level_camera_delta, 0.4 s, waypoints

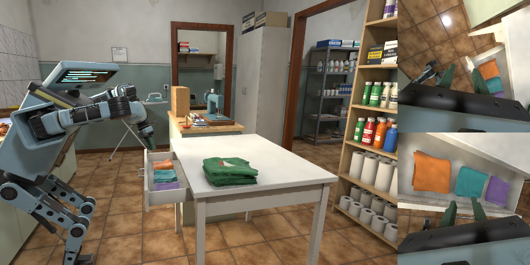R -275 418 1276, 37 92 -14, 59 -36 -72, 35. L -431 310 1551, 18 98 4, 91 -15 -39, 40. Base. Camera 1291, 0 25 97, 100 -1 0

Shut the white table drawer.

R450510460493456478500 L500500500
